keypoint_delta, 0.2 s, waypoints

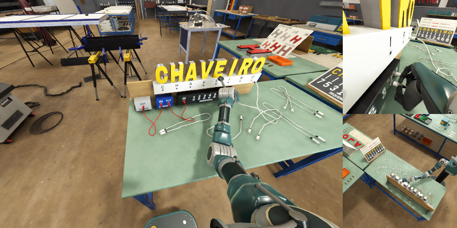R 384 499 638, -1 84 55, 96 -15 25, 1, tips 17 34 106, 20 56 108, 6 45 63, -10 43 56, -22 42 51. Base. Head -11 46. Camera 548, 0 72 70, 100 0 0

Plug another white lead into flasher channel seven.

R495499501508500502500501499t504521488i503480486m500500501r500500501l501499501 B500500500 E500500
